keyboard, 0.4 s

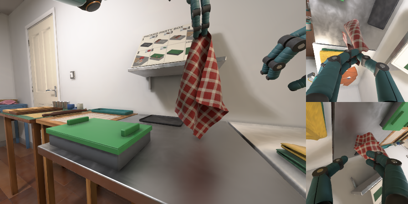R 266 -36 207, -33 67 67, -90 -43 -2, 43, tips 0 -31 145, 12 30 146, -12 30 146. L 139 -188 319, 23 95 21, 19 -25 95, 0, tips 0 8 146, 12 -4 147, -12 -4 147. Base. Head 24 4. Camera 158, 0 7 100, 100 0 0

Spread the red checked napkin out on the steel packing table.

R> d1 r3 w6 i6 q9 l2 L> a1 r19 s3 i1 e1 l2
